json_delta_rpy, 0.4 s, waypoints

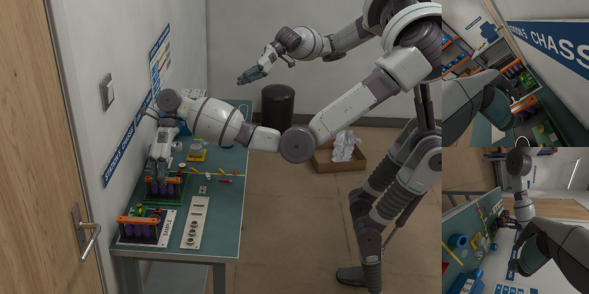R 610 -82 1074, 85 6 -53, 0 100 10, 12, tips 21 35 153, 23 81 154, 9 54 92. L 849 351 899, 0 0 -100, 1 -100 0, 34, tips 21 -30 153, 34 -85 155, 9 -86 155. Base. Camera 504 1614 1807, 10 -85 -52, -99 -11 -1

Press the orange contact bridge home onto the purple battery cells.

{"right": {"position": {"x": -0.1, "y": 0.0, "z": -1.0}, "rotation": {"roll": -0.7, "pitch": 0.1, "yaw": 0.2}, "thumb": {"thumb_x": -0.1, "thumb_y": 0.1, "thumb_z": 0.0}, "index": {"index_x": 0.8, "index_y": -0.7, "index_z": 0.0}, "middle": {"middle_x": 0.0, "middle_y": 0.0, "middle_z": 0.1}}, "left": {"position": {"x": -0.2, "y": 0.1, "z": -1.8}, "rotation": {"roll": 0.0, "pitch": 0.2, "yaw": 0.0}, "grip": 0.24, "thumb": {"thumb_x": 0.0, "thumb_y": -4.5, "thumb_z": 0.0}, "index": {"index_x": 0.0, "index_y": 4.5, "index_z": 0.0}, "middle": {"middle_x": 0.0, "middle_y": 4.0, "middle_z": 0.0}}, "base": {"forward": -0.1, "left": -0.3, "turn_left": 0.0}}
